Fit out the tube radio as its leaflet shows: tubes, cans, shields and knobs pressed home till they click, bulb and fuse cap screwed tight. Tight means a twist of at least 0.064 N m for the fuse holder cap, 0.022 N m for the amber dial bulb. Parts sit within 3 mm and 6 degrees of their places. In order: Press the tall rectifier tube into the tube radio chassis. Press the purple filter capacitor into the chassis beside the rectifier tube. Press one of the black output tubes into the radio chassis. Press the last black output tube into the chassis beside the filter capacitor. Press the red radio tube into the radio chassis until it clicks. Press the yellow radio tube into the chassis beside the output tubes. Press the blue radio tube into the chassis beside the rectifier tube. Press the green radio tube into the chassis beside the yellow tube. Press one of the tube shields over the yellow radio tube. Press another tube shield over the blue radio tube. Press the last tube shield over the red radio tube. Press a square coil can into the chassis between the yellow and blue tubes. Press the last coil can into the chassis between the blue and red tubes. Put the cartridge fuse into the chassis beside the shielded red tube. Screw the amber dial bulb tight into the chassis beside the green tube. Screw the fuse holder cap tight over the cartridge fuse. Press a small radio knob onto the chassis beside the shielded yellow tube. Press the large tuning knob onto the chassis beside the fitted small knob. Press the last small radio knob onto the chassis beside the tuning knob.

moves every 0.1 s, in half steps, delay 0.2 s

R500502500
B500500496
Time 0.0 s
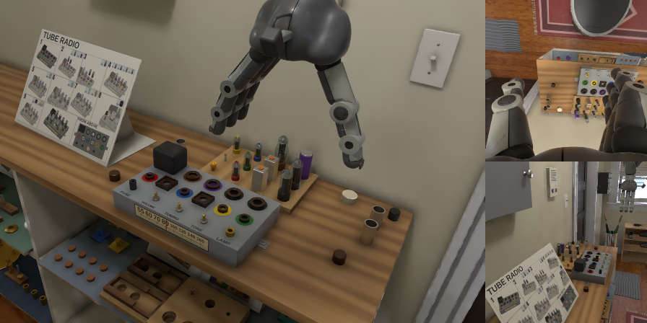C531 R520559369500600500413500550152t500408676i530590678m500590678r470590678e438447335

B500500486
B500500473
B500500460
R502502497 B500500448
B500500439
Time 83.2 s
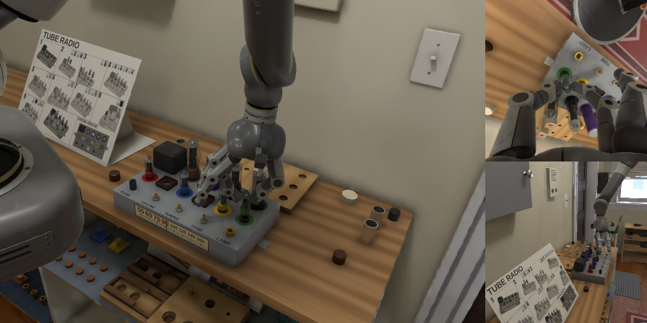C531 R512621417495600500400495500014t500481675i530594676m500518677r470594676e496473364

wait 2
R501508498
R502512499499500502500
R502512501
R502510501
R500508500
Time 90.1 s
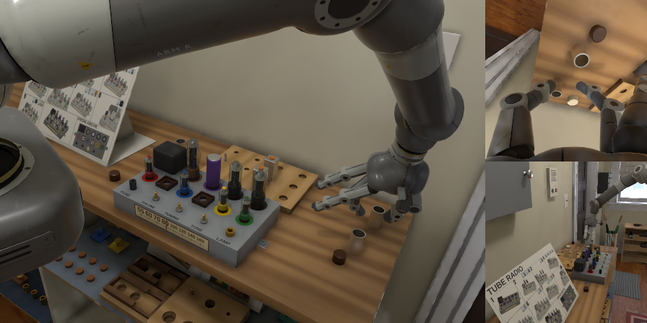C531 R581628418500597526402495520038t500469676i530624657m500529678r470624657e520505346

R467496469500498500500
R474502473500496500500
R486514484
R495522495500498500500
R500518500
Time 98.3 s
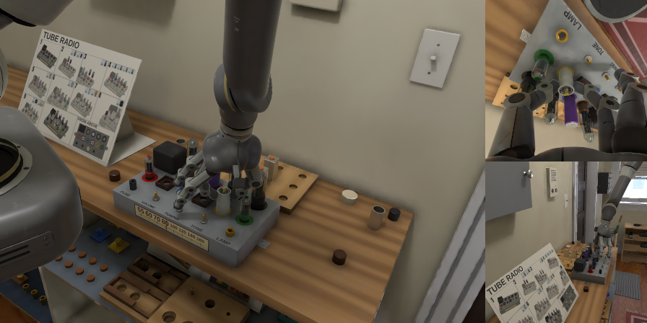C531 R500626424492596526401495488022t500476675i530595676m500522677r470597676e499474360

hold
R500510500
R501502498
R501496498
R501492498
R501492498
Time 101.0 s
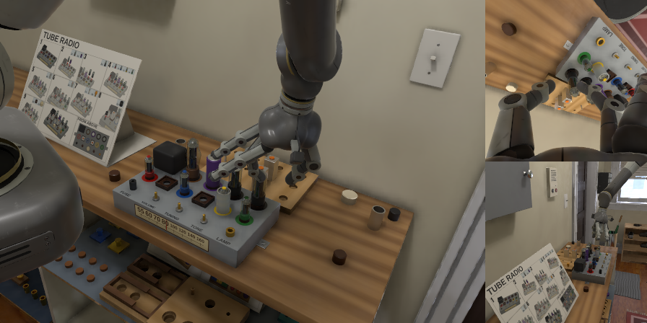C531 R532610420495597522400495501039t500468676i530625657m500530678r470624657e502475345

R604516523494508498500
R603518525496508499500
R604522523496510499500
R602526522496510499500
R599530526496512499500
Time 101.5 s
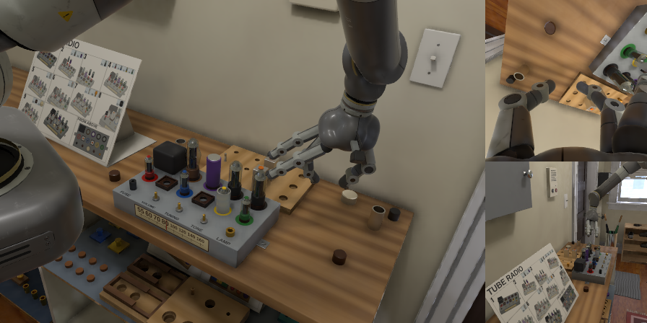C531 R561613425496598518401494510039t500468676i530625657m500530678r470624657e512491353

R595534525497512497500
R583542522497510497500
R568548516497506497500
R541546511
R517538505
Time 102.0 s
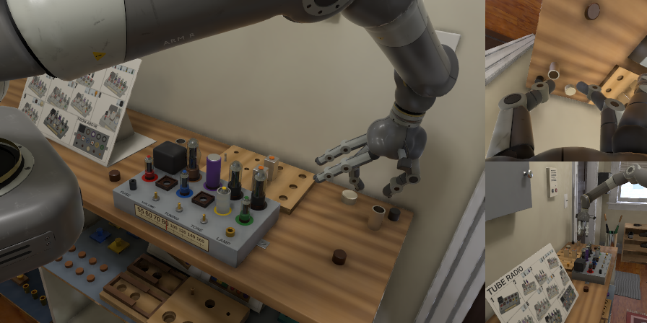C531 R586622431496599514402493519039t500468676i530625657m500530678r470624657e519516366

R504522501
R502510501
hold
hold
hold
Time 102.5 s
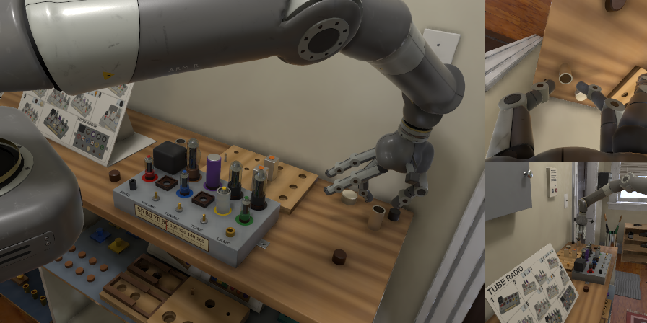C531 R590629432497599514402495520039t500468676i530625657m500530678r470624657e520521368

R500518500
R499536502
R499544502
R501538502
R500524500
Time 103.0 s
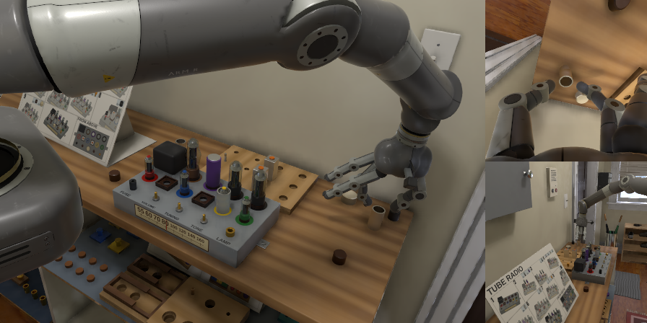C531 R590635432497599514402495520039t500468676i530625657m500530678r470624657e520526369

R500510500500500500500
hold
hold
Rt500504500m500495500
hold
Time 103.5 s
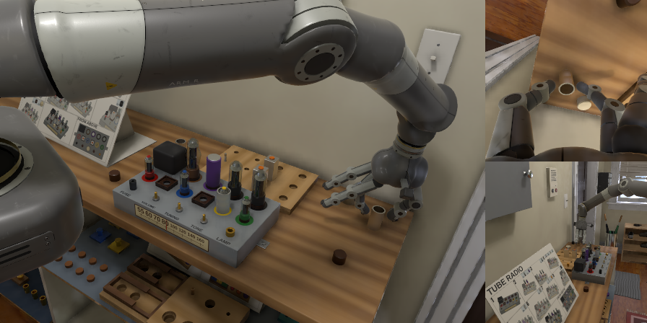C531 R590638433497599514402495520039t500468676i530625657m500530678r470624657e520528370

Rt500504500m500495500
Rt500504500m500495500
Rt500504500m500495500
Rt500504500m500495500
Rt500500501m500498499
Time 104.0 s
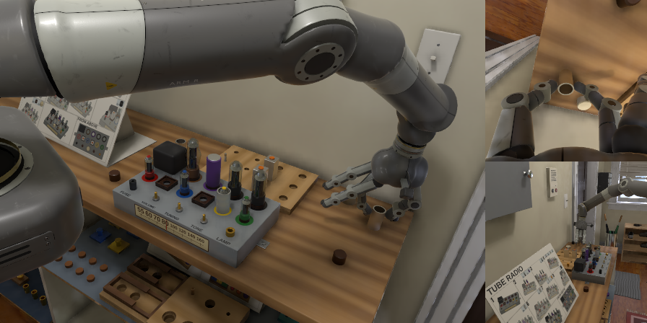C531 R590638433497599514402495520028t500473676i530625657m500524678r470624657e520528370

Rt500510497i500496503m500483493r500498502
Rt500520492i500493506m500468485r500495504
Rt500528487i500493506m500459478r500493506
R500498500i500492506m500461480r500492506
R498484499t500527488i500492506m500460479r500492506
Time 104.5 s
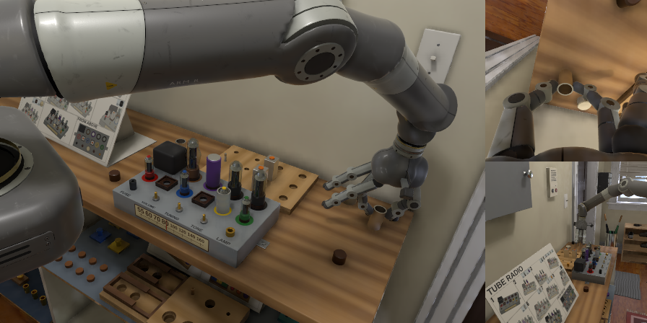C531 R590638433497599514402495520023t500475675i530619662m500521677r470620660e520528370

R494466500i500492506r500492506
R475450502t500526489i500492505r500492505
R456438503500496500500i500492505r500492505
R434436506500490500500i500492505r500492505
R417438507499486502500i500492505r500492504
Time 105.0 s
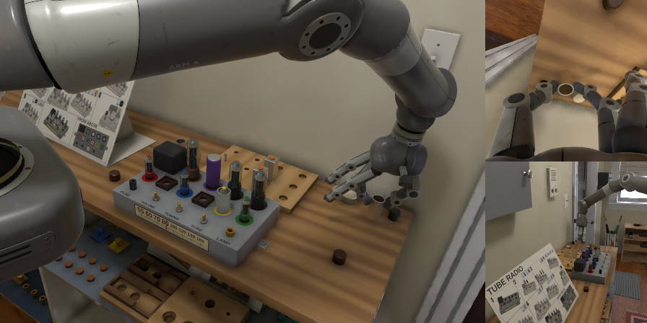C531 R585627433498599514402495519022t500475675i530607670m500521677r470609668e519515366

R412442506499486502500i500493504r500492504
R409446507499488502500r500493504
R407450509499490502500
R407452509499490502500i500498501r500496503
R405454508499490504500
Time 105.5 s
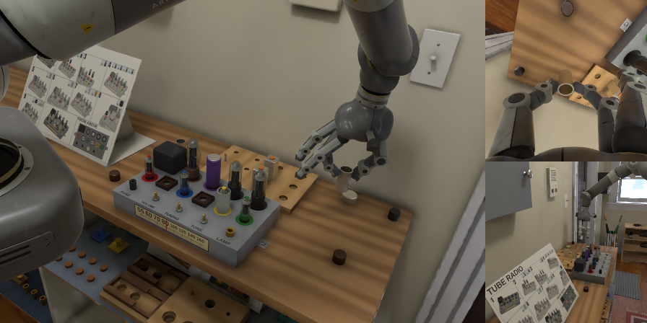C531 R561611435497599514400496507022t500475675i530599675m500521677r470598674e510490361

R403458508499492504500
R400462509499494502500
R400466509499494502500
R399470509499492502500
R397476506499492502500
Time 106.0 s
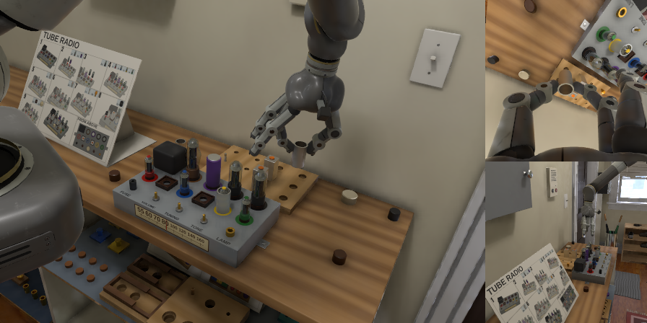C531 R531598437495599514400495499022t500475675i530598676m500521677r470596676e497473359

R396484504499494502500
R394490501499494502500
R394500501499494502500
R395510499498494501500
R395520499499494502500
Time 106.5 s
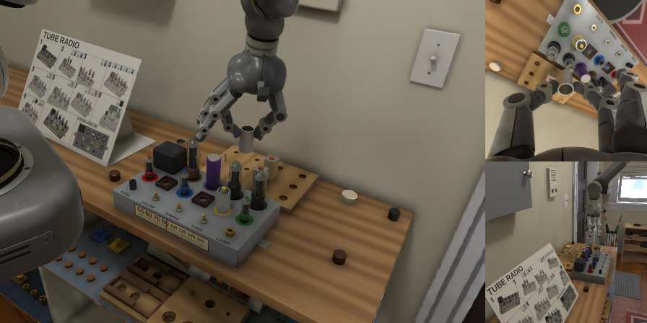C531 R504594438494599513400495494022t500475675i530598676m500521677r470596676e484461359

R399528501499494502500
R413540500
R434548501500496500500
R461546500
R484538498
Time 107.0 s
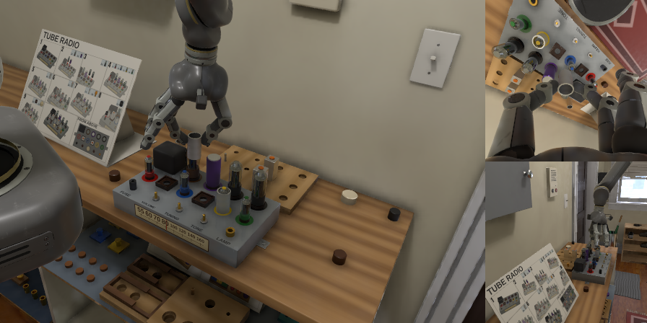C531 R478604438494599512401495489022t500475675i530598676m500521677r470596676e478459367

R496524499
R500510500
hold
R500502500
hold
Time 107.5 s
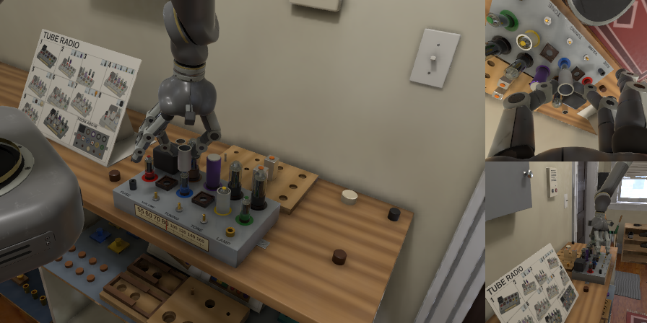C531 R477608438493599512401495489022t500475675i530598676m500521677r470596676e479461371

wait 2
R500508500
R500512500502500499500
R500512500
R499510498
R501510498501500498500
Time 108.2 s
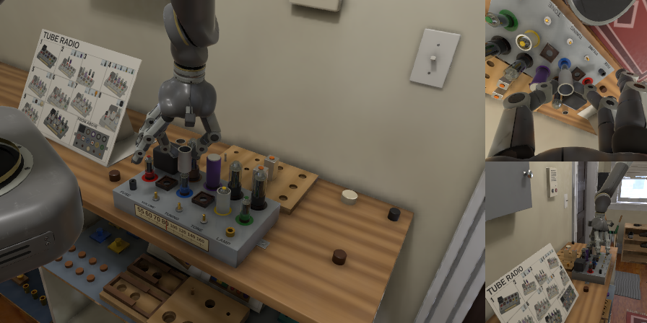C531 R477610438494599513401495489022t500475675i530598676m500521677r470596676e479462372

R500512500
R498532499
R500552500
R502550501
R500536500
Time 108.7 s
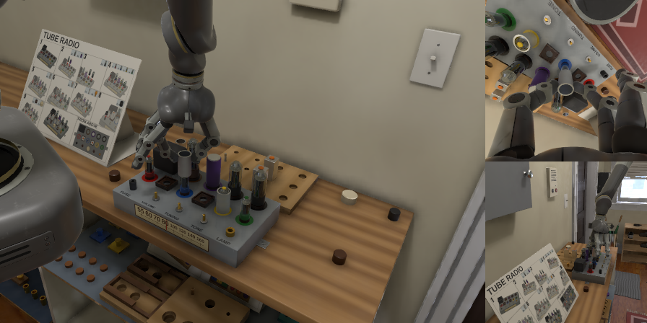C531 R477615438495599514401496489022t500475675i530598676m500521677r470596676e480465377

R498524499
R500518500
R500516500
R500514500
R500512500
